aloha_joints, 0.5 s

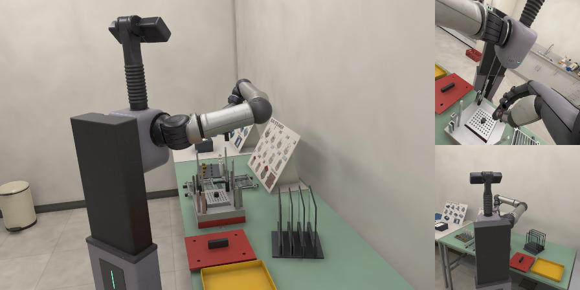R joints 104 50 88 97 -38 -113 -70, 359 -153 1131, -27 -27 -92, -72 70 1, 10, tips 12 28 104, 20 50 105, 5 52 105, -8 36 47. Torso joints 826. Base. Camera -790 -957 1503, 77 57 -29, 58 -81 -6
[1.816, 0.875, 1.528, 1.687, -0.668, -1.964, -1.226, 0.12, 0.012, 0.028, 0.104, 0.020, 0.050, 0.105, 0.005, 0.052, 0.105, -0.008, 0.036, 0.047, 0.826, 0.000, 0.000, 0.000]

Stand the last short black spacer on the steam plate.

[2.281, 1.025, 0.965, 2.057, -0.723, -1.990, -1.774, 0.00, 0.013, 0.042, 0.099, 0.019, 0.044, 0.102, 0.005, 0.042, 0.101, -0.008, 0.037, 0.047, 0.827, 0.000, 0.000, 0.000]
